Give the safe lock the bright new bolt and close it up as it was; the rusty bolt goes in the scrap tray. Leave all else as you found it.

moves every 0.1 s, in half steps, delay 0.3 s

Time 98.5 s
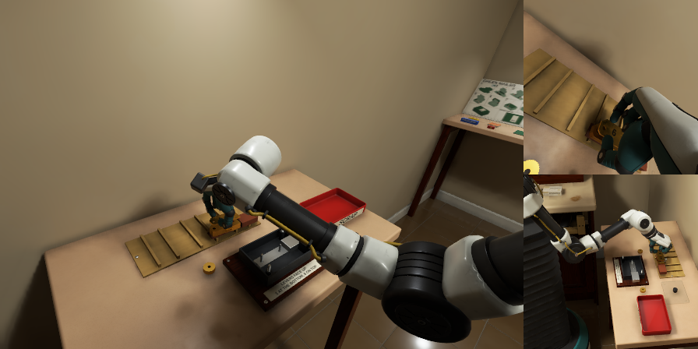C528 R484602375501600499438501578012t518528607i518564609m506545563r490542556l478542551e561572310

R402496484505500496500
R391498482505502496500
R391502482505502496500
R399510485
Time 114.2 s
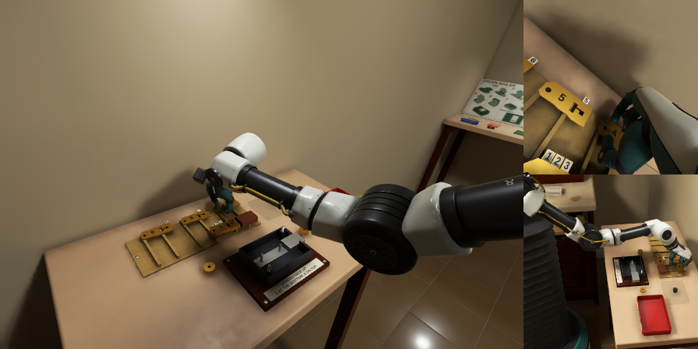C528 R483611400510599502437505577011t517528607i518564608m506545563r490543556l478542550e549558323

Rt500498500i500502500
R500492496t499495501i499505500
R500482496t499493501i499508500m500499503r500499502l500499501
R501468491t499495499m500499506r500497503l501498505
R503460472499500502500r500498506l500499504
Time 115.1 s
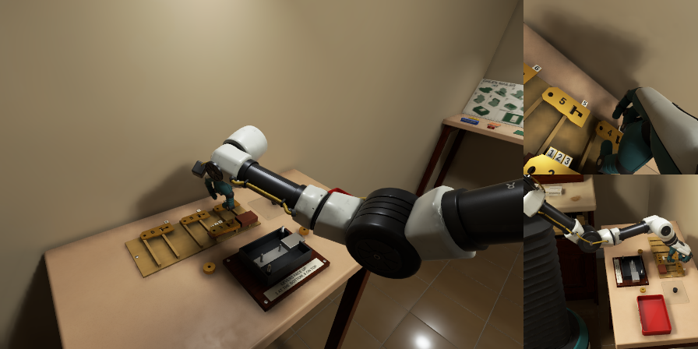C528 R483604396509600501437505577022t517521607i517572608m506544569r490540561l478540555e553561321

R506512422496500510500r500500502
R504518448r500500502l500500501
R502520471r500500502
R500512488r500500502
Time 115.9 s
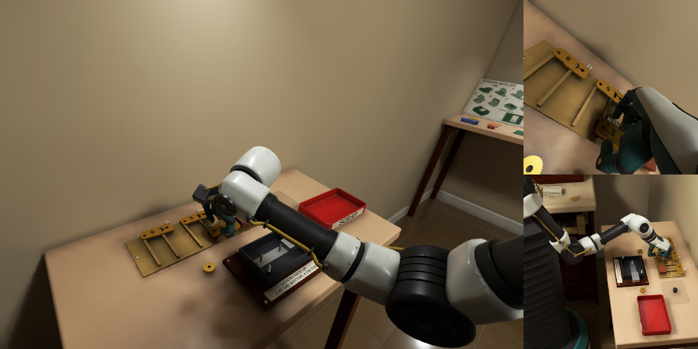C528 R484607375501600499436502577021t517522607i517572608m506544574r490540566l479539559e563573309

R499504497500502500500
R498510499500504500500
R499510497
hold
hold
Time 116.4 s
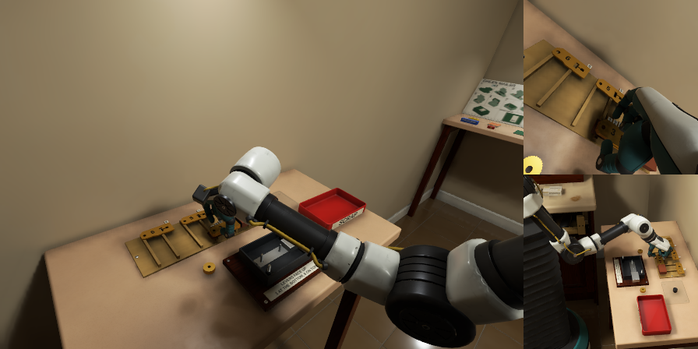C528 R484608375501600499437502578021t517522607i517572608m506544574r490540566l479539559e562573309

hold
R501496498t501506500i501494500
Rt500505500i500498500
Rt500504498i500496498m500500498r500500499l500500499
Rt500502500i500495500m499500500r500500501l501500500
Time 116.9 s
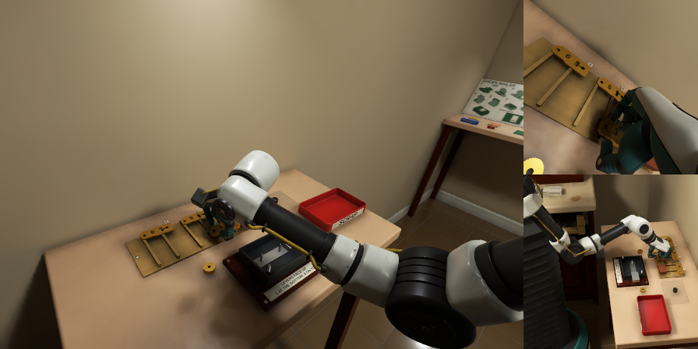C528 R484609375501600499438502578019t517523607i517571608m506544574r490540566l479539559e562573308

hold
Rt500501501m500500501r500500501l500500501
Rt500502500i500501500
Rt500500499i500499499
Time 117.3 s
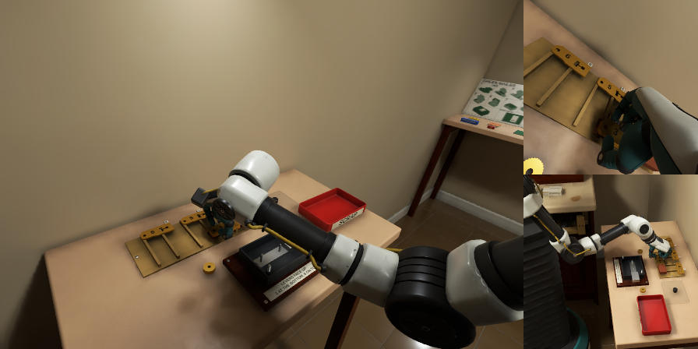C528 R484609375501600499438502578012t517528606i517565608m506544574r490540566l479539559e562573309

Rt500503498i501495498m500500499r500500498l500500499
Rt501507496i502490496m500500497r500500497l501500497
Rt501510496i502489495r500500497
Rm500500497r500500497l501501497
Rt501511496i502488495m500500497r500500497l501501497
Rm500500497r500500497
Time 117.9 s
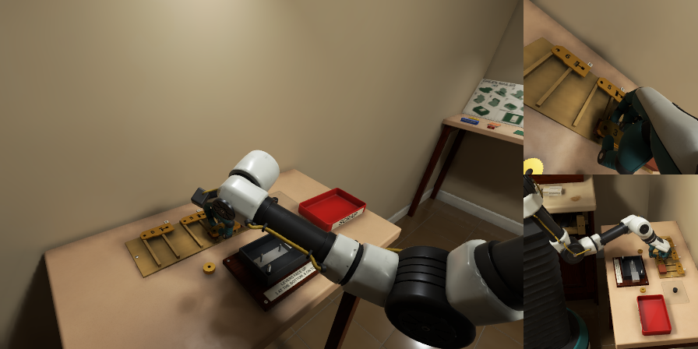C528 R484609375501600499438502578011t517528606i518565608m506544572r490540564l479539558e562573309

Rt501511495m500500497r500500497l500500498
hold
R499496497m500500497r500501497l500500498
R499488497
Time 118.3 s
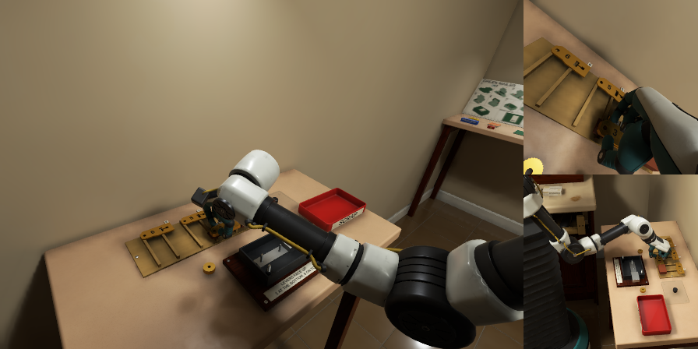C528 R484609375501600499438502578011t517528607i518564608m506544568r490540561l479540555e562573309

R499478497m500500497r500501498l500501498
R501470498
R501466498m500501498r500501499
R501468498
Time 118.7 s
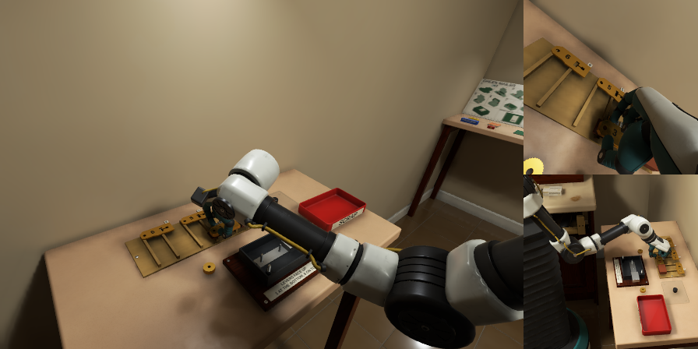C528 R484608375501600499438502578011t518528607i518564608m506544565r490541558l479540552e562573309

R501474498r499501499l500501499
R501484498
hold
hold
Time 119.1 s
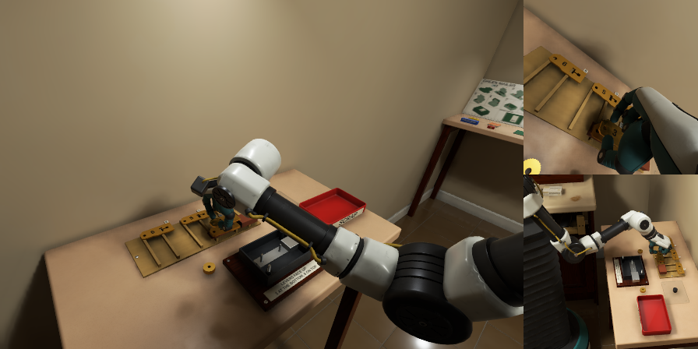C528 R484602375501600499438502578011t518528607i518564608m506545563r490542557l478541551e562572310

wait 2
R491496488
R479494477
R462494463501500498500
R449496452502498497500
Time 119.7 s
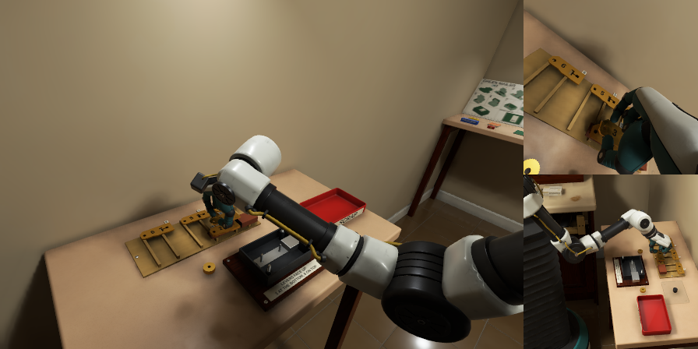C528 R484602375501600499438502578011t518528607i518564608m506545563r490542556l478542551e561572310

R433498440504498498500
R424500432504498498500
R424506429504498498500
R431514436503498495500
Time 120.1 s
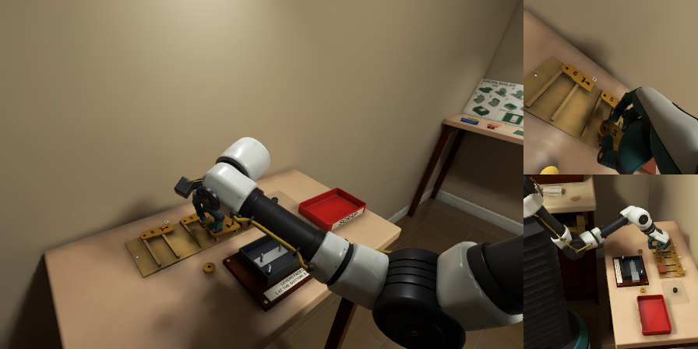C528 R477602368503600499437502578011t518528607i518564608m506545563r490542556l478542551e552571302

R451528453
R470532472
R490532487
R497522493
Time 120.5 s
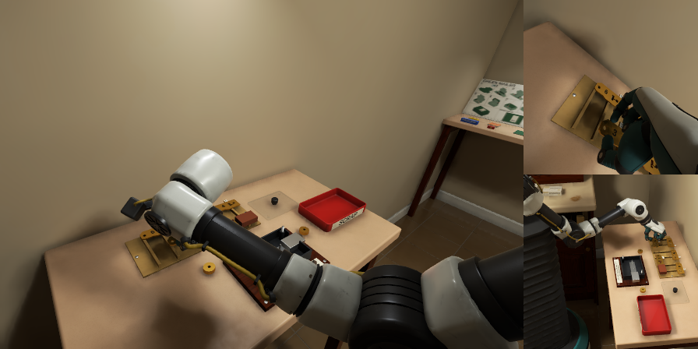C528 R462604356505600502436502577011t518528607i518564608m506545563r490542556l478542551e541568293

hold
hold
R501496498
hold
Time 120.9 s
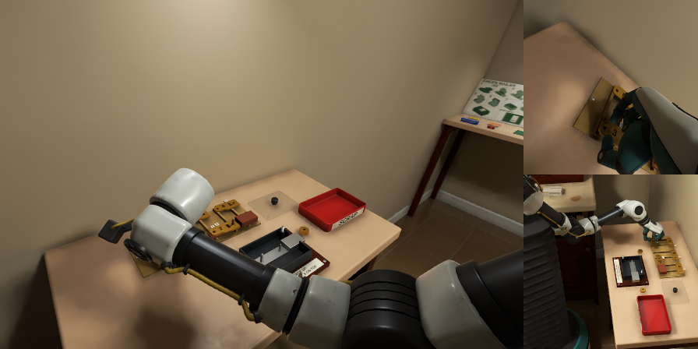C528 R460610354505600502436502577011t518528607i518564608m506545563r490542556l478542551e541568292

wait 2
Rt501508496i501491496r500501500
Rt500503499i500497499
R500496496t500499500i500501500r500499500
R500492496t499496500i500503500r500499500
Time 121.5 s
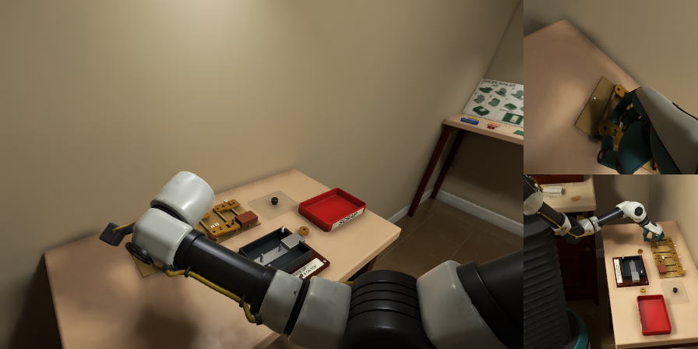C528 R460611354505600502436502577011t518528607i518564608m506545563r490542556l478542551e541568292

R502482497t499494501i500506500
R506468501t499492501i499509500m500499505r500500503l500499504
R521458515t499495499m500498507r500499504l500499503
R543456533m500498508r500499508l501498506
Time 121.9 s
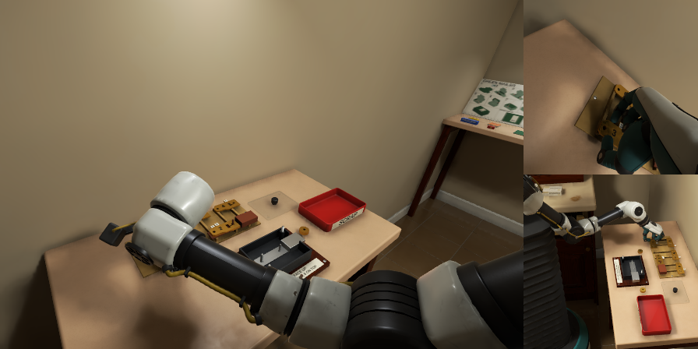C528 R460610353505600502436502577015t517526607i518566608m506545563r490542556l478542551e541568291

R568468554499502502500m500500506l501499503
R583480567497502505500m500501504l500500503
R590492574497502505500r500500502l500500502
R588500571497502505500l501499502
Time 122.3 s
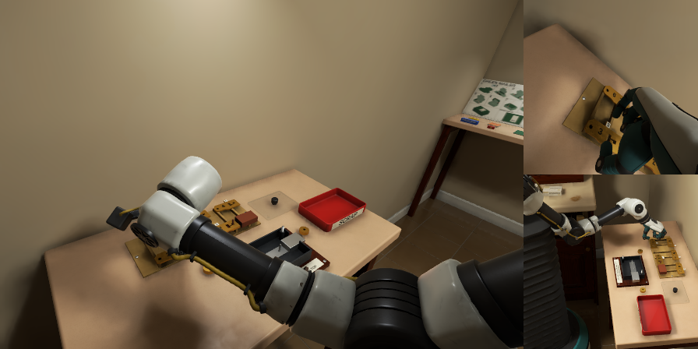C528 R465603358505600502436502577024t516520606i517574608m506543571r490540562l478540556e546569296

R575510561498502503500m500500501r500500501l501499502
R559518548
R538522530
R524522515500502500500
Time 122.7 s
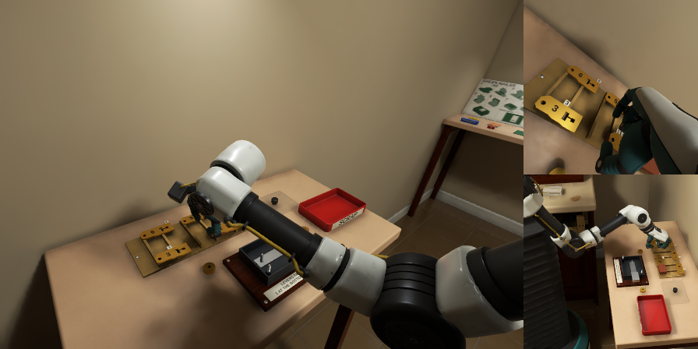C528 R482603372501600500438501578024t516520606i517574608m506544573r490540565l479539559e561572308

R510514504
R503504499
hold
hold
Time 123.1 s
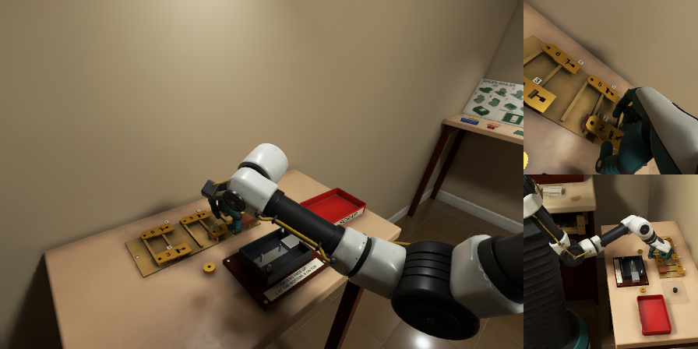C528 R489607378501600499438501579024t516520606i517574608m506544574r490540566l479539559e567573311

hold
R501504498500498500500
R499510497
R500510496500498500500
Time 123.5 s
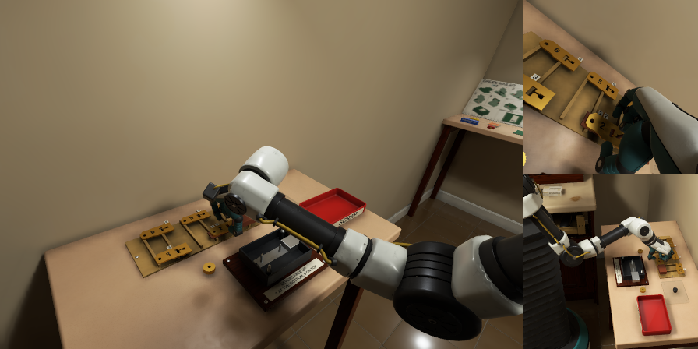C528 R489608378501600499438501579024t516520606i517574608m506544574r490540566l479539559e566573311

R500502496
hold
hold
Rt501511500i501488499
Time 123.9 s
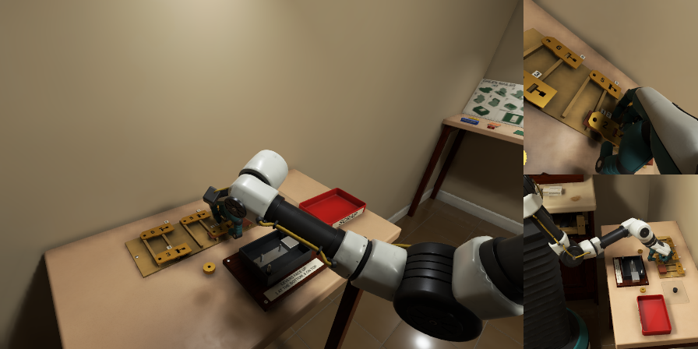C528 R488610378501600499437501578024t516520606i517574608m506544574r490540566l479539559e567573311

hold
Ri500495500
Rt500502500i500498499
Rt500501498i501494497m500500498r500500498l500501499
Rt501504497i502489495m500500497r500500497l501500497
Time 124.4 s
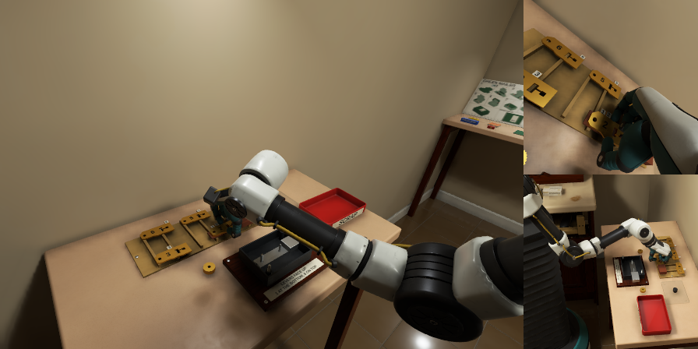C528 R489609378501600499437501578014t517526607i517567608m506544574r490540566l479539559e567573311

Rt501507496i502489495m500500497
Rt501511496i502488495m500500497r500500497l501500497
Ri502487495m500500497r500500497
Rm500500497l500500498
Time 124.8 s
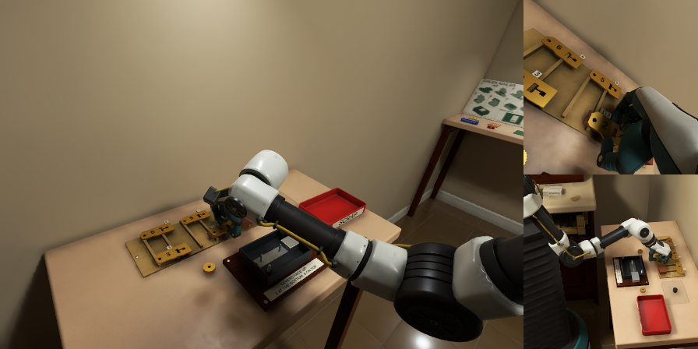C528 R489610378501600499437501578015t517525607i517566608m506544571r490540563l479539557e567573311

Rm500500497r500500497l500500498
hold
R501492498m500500497r500501497l500501498
R501484498
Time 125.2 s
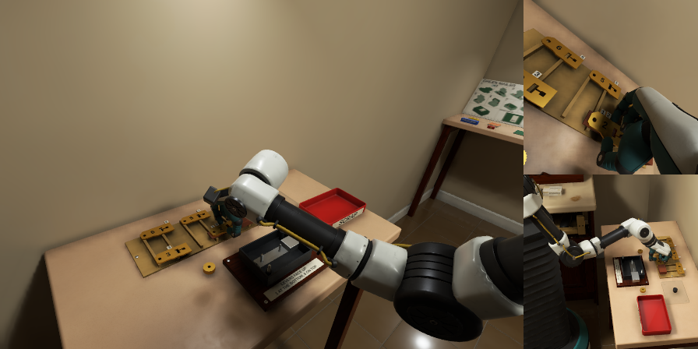C528 R488609378501600499437501578014t517525607i517566608m506544568r490540560l479539554e567573311

R501472498m500500497r500501498l500501498
R499466497
R499464497
R499468497t500511495m500501499r500501499l500501499
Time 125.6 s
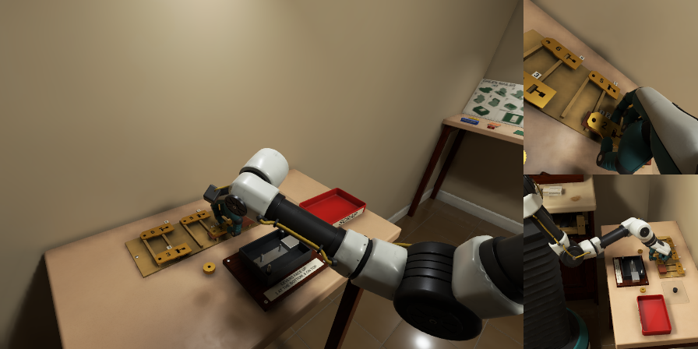C528 R489608378501600499437502578014t518525607i517566608m506544565r490541558l479540552e567573312

R501476498
hold
Rr499501499
hold
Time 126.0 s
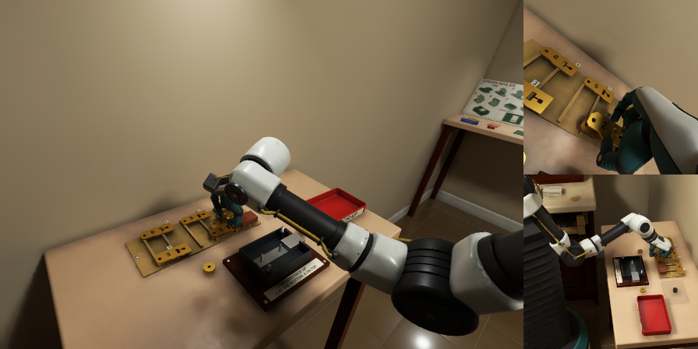C528 R488602378501600499437501578015t518525607i517566608m506544563r490542556l478541551e566572313

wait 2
R487496494
R471496489499498502500
R448494482
R432496477498498503500
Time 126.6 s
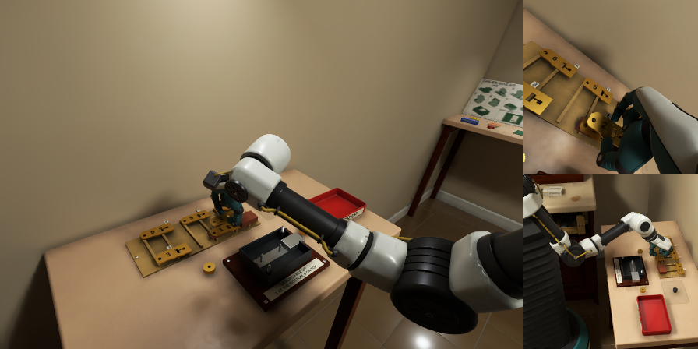C528 R488602378501600499438501578015t518525607i517566608m506545563r490543556l478542551e566572313

R416504472498498503500
R414514473496496502500
R434524478
R459532486
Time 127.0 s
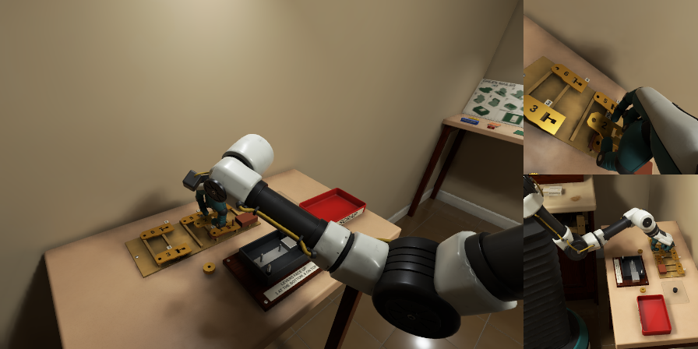C528 R476602374499600497436502577015t518525607i517566608m506545563r490543556l478542551e554569309

R484534492
R496524495
R501510498
hold
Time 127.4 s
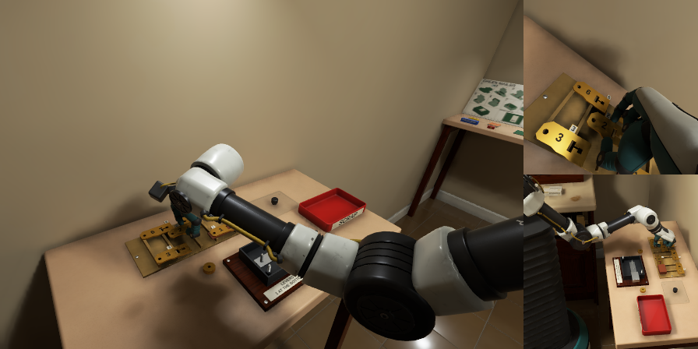C528 R466609371499600496435503576015t518525607i517566608m506545563r490543556l478542551e546566306

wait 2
Rt499506497i501493497
Rt499500500i500499500
Rt500498500i500502500
R502494497t500495500i500504500
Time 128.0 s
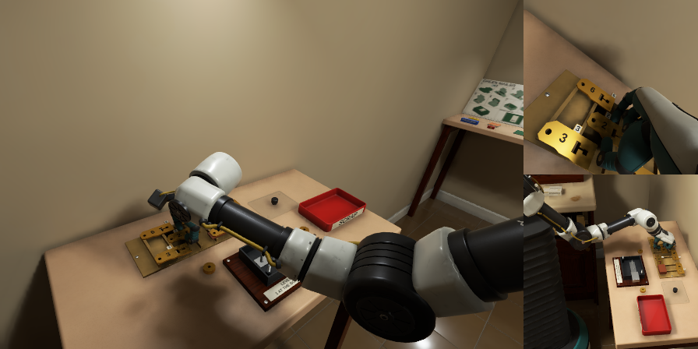C528 R466611371499600496435502576015t518525607i517566608m506545563r490543556l478542551e546566306

R502482497t500492500i499509499m500499503r500499502l500499501
R506470499t499496499m500500506r500498506l501498505
R523458505i499504499m500500506r500499505l500499504
R546456509501502498500m500500506r500499503l501498504
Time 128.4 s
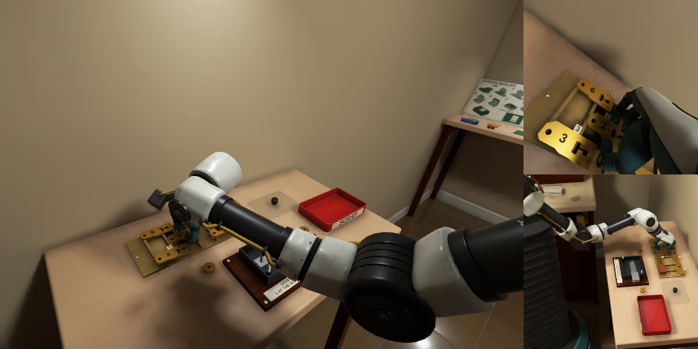C528 R466610371499600496435502576019t517522607i517569609m506545563r490542556l478542551e546566306

R575468516504502498500t500501500m500499505r500500502l501499504
R589484520504504498500m500499504r500500502l501499504
R585508519504502498500m500500503r500500502l500501503
R566522515r500500502l500500502
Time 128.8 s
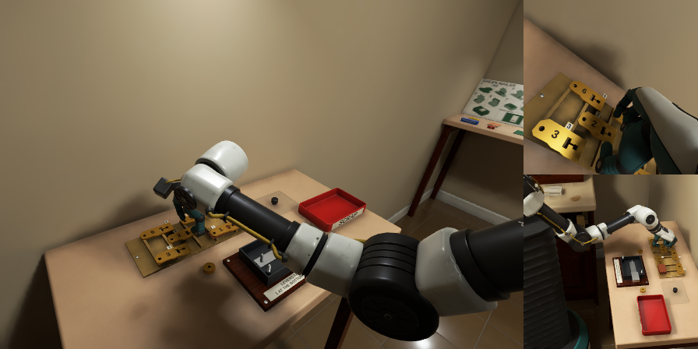C528 R471603373499600497436502577025t516519607i516574607m506544571r490541561l478539556e552569308

R540530508501502498500r500500502
R520526503r500500502
R504514498r500500502
hold
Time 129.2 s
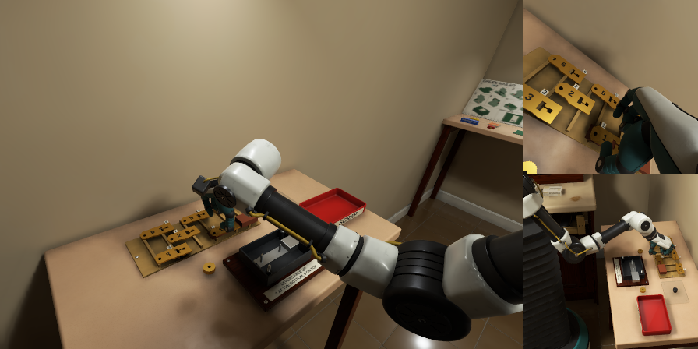C528 R486606377500600499437501577024t516520607i516574607m506544574r490541564l478539559e565573311

hold
R501496498
hold
hold
